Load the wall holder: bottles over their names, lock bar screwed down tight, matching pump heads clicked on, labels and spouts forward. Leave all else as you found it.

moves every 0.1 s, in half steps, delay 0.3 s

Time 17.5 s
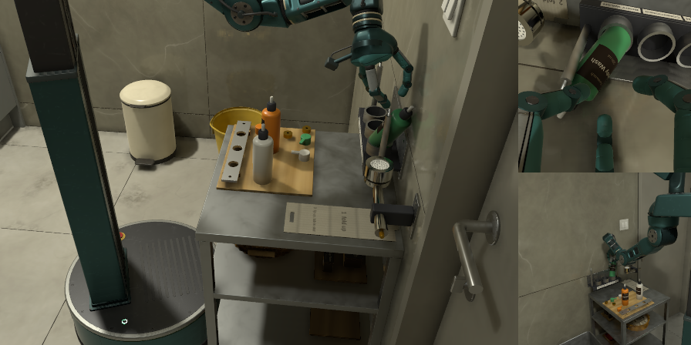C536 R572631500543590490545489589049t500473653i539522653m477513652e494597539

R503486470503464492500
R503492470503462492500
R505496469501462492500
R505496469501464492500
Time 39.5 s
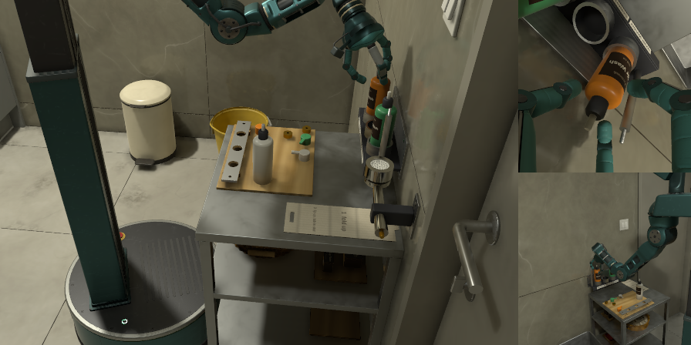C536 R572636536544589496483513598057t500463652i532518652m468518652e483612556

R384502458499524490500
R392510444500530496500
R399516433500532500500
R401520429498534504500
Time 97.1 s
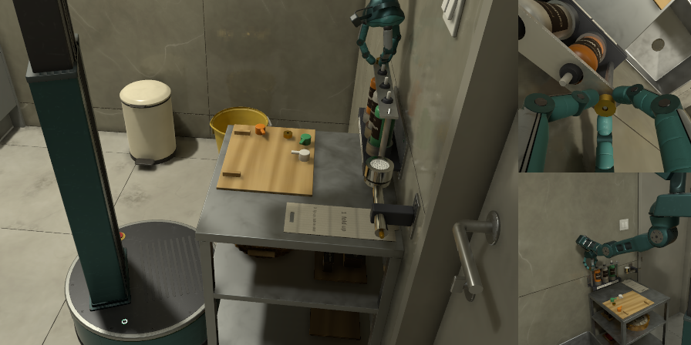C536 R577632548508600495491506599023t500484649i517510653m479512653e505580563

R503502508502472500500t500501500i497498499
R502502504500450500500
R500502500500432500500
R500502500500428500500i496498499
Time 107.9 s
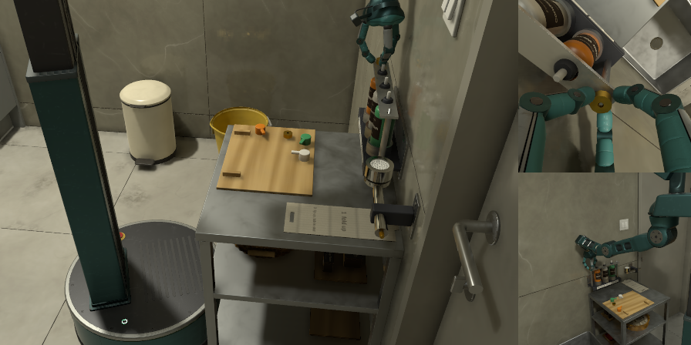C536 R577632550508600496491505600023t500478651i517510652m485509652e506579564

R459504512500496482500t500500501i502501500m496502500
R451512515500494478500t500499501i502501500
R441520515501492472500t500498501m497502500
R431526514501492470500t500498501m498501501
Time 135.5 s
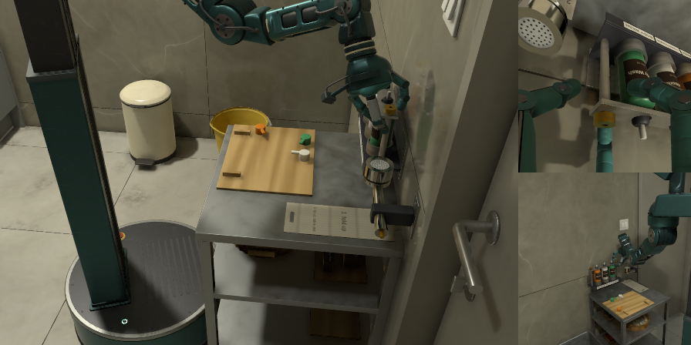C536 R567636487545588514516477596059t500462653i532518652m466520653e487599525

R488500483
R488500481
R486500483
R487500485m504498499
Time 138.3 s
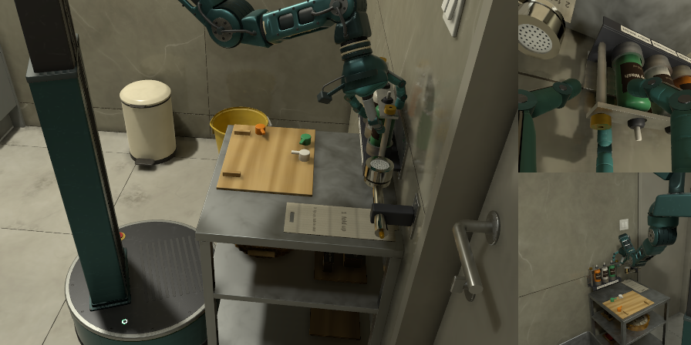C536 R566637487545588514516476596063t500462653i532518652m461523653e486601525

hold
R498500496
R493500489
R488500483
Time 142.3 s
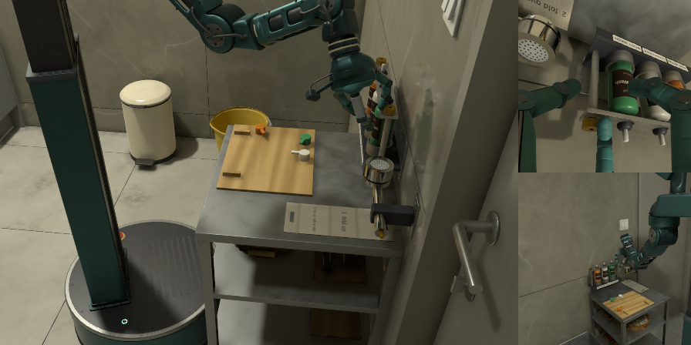C536 R559636489545588514516477596053t500462653i532518652m474515651e483605527

R490474501488492517500t500505500i496498500
R494462499479482512500t500503499i496498499m506497498
R502464500466476503500t500504499i495497499m506496498
R512474501457472494500t500501500i499499500m501500500
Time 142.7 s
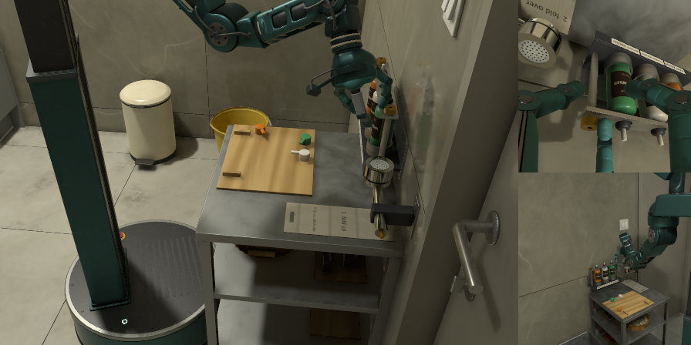C536 R559635490539591512516480597049t500467653i529517652m472516653e484604527

R526484502457464494500m498501501
R538490501462456497500t500499501
R544496498473450509500
R542500496486448521500
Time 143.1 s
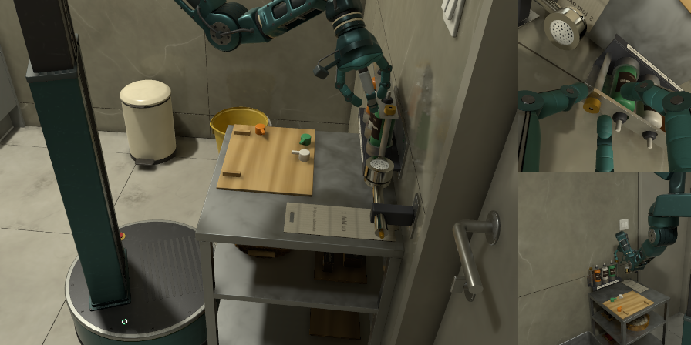C536 R560628489537593495497506600041t500471652i525514652m476514652e484605531

R532500495497452532500
R520504496505458538500
R510510497507466532500
R504514498506474522500
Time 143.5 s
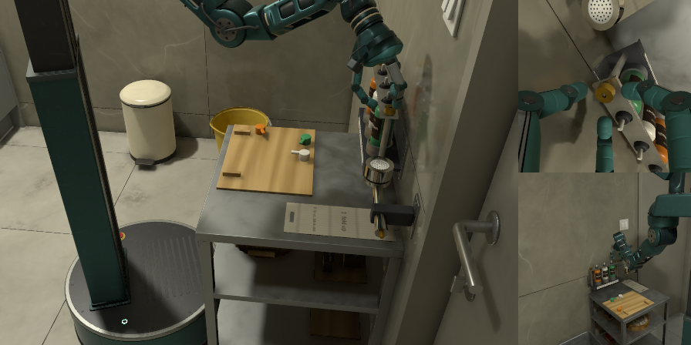C536 R568627488530595493460520589043t500470653i526515652m474515652e487603532

R502520500503480512500
R502520500500484502500
R500514500
R498506500
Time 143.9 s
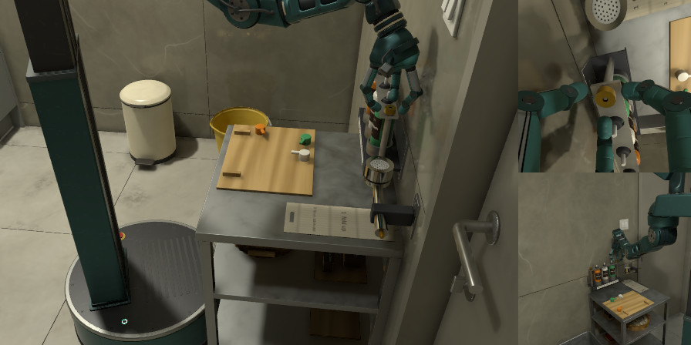C536 R570630488510600502437505577043t500470653i526515652m474515652e494590527

R500500502500500500500
R500500502
hold
hold
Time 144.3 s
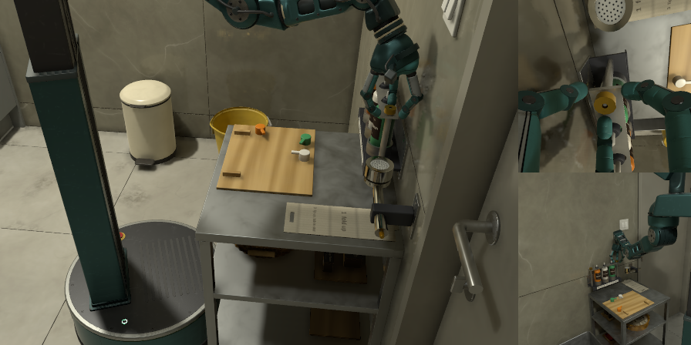C536 R570632488510600502433505574043t500470653i526515652m474515652e494590526

hold
Rt500506500i496498500m504498500
hold
Rt500506500m504497500
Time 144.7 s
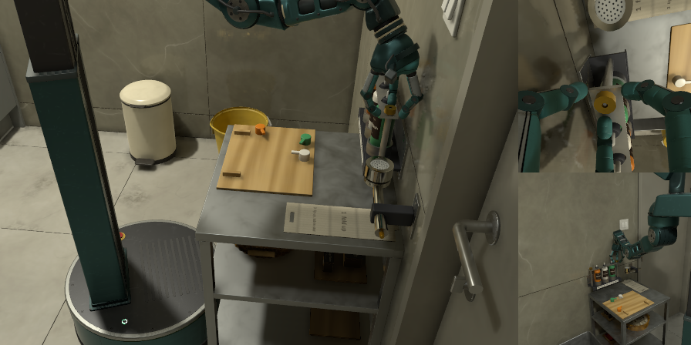C536 R570632488509600502433505574043t500470653i526515652m474515652e494590526

Rt500506500i496498500m504497500
Rt500506500i496498500m504497500
Rt500506500i501500500m504497500
Rt500506500i501500500m504497500
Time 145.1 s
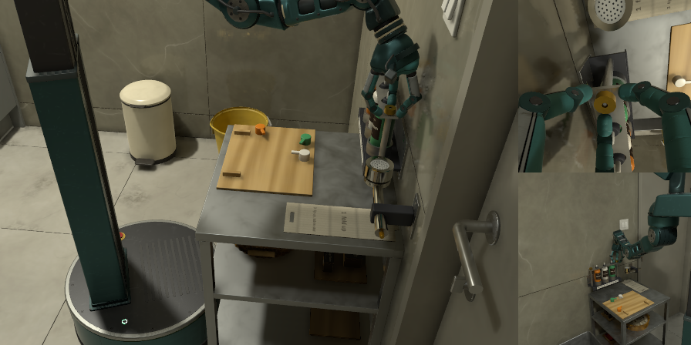C536 R570632488509600502433505574033t500476653i522513652m478513652e494590526

Rt500501500m504497500
Rt500500499m502499500
Rt500515493i482490492m516491491
Rt500528484i467481479m531482477
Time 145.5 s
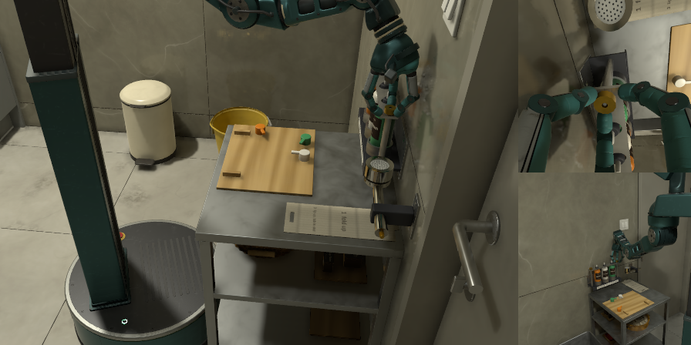C536 R570632488509600502433505574026t500482653i522513653m482510653e494590526

Rt500530481i464479474m533481473
R498500500500510500500i463478473
R498502500500530498500t500532479i460476468m535480470
R496502502500554498500t500534477i457475464m538478465
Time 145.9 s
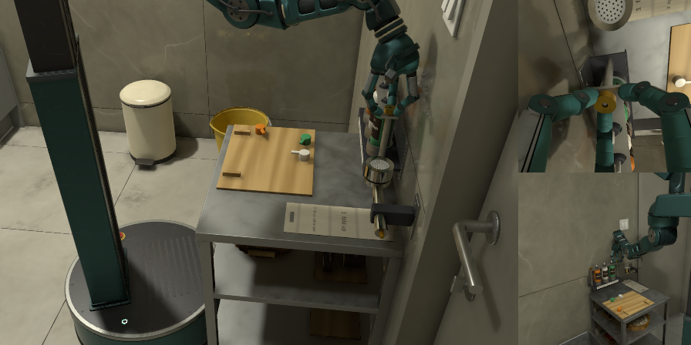C536 R570632488509600502433505574023t500484652i522513653m485509652e494590526

R496500502500572498500
R496500502500572498500i459476465
R500500502500562498500t500534476i462477467
R502500502500544496500
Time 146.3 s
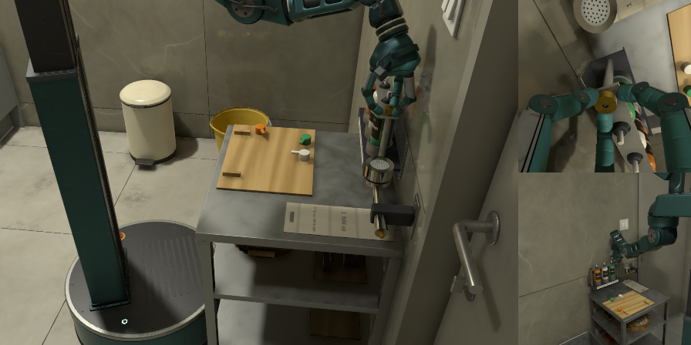C536 R570632488509600499456505590021t500484652i520512652m485508651e496588528

R504500504502522496500t500531479m542476464
hold
hold
R507500505500506498500t500522486i470483478m535480475
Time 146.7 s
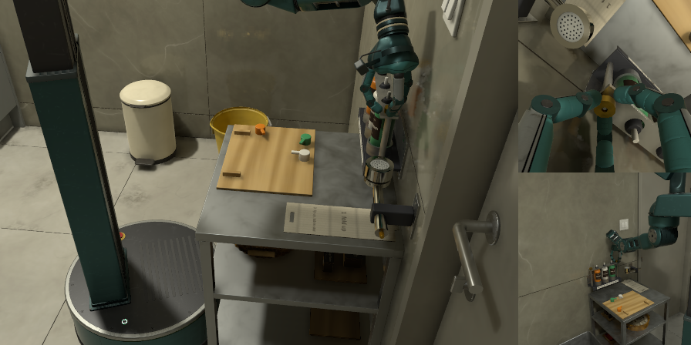C536 R569632487508600495489505599020t500487651i518510651m481511652e501580530

Rt500508496i489494494m514492494
Rt500499500i501500500m500500501
Rt500499500i501501500m499500500
Rt500498500i502501500m499501500
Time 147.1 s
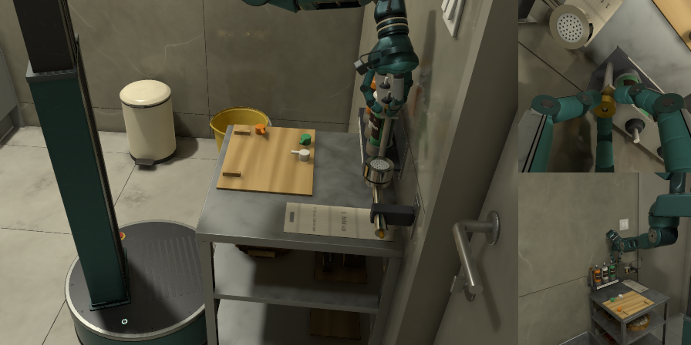C536 R569632487507600495491505599020t500487651i518510652m481511652e501579530

Rt500499499i502501500m498501500
R502500504
Ri501500499m497501500
R502500502500498500500i500500499
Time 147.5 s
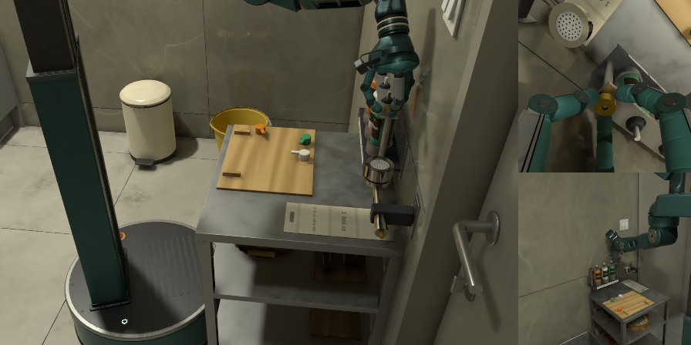C536 R570632488508600495493505600025t500484652i520512652m480512652e501579530

R502500502500480500500i498499500
R500500502500460500500t500502499
R500500500502440500500i497498500m501499500
R500500500502428500500m502499500
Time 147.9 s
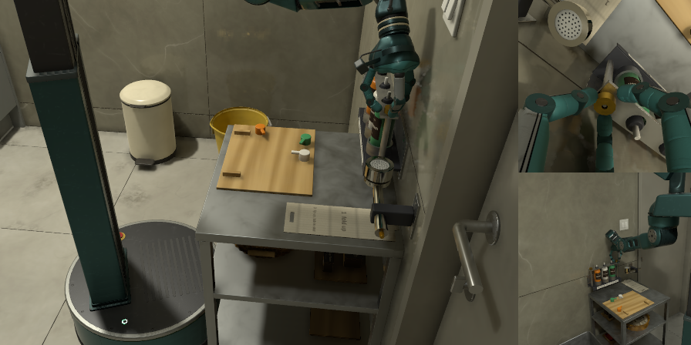C536 R570632488508600496491505599029t500482651i521512651m478513652e502579530

R502500500500434498500t500503498
R502500502500448498500t500504498
R500500502500470500500
hold
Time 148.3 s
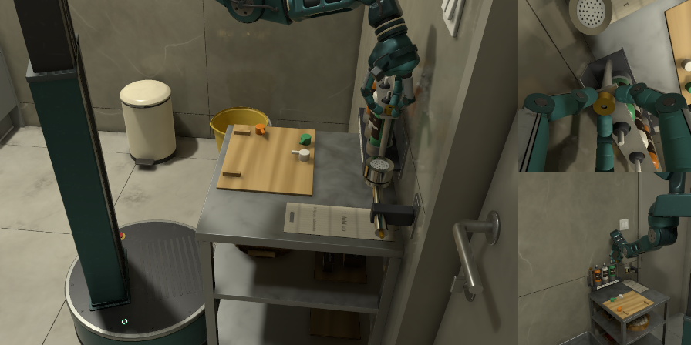C536 R570632488509600500454504589027t500482651i519511652m478513652e496588528

Rt500504498i497498498
Rt500505498i496498498
Rt500498501i499500500m502499500
Rt500497501i501500500m504498500
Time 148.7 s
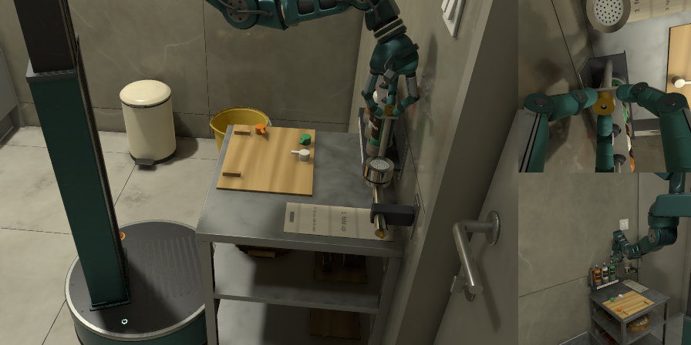C536 R570632488509600502433505574027t500482651i520512652m479512652e494590526

Rt500496501
Rt500498501m504498500
Rt500498501m504498500
Rm504498500
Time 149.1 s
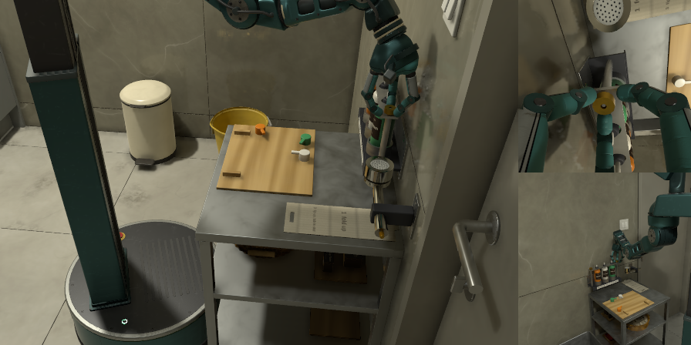C536 R570632488509600502433505574027t500480652i521512652m481511652e494590526

Rt500506498i493496497m508496496
Rt500520490i476486486m524486484
Rt500531481i463479472m536479468
R502500498t500525485i466480476m532481474
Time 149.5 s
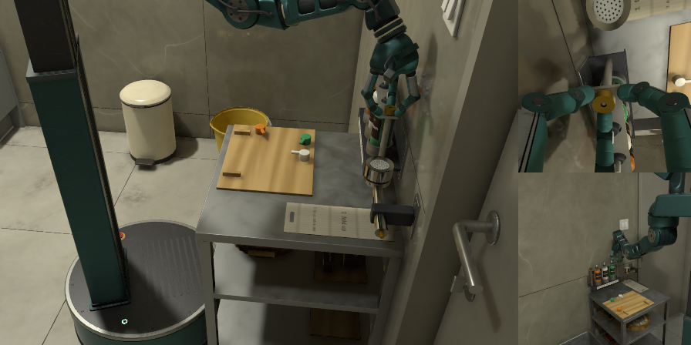C536 R570632488509600502433505574027t500478653i521512652m484509653e494590526

R502500498500504498500t500525485
R502500498500520498500t500528482i463479471m535480470
R502500498500540498500t500531479i460477466m538478464
R502500498500560498500m538478465
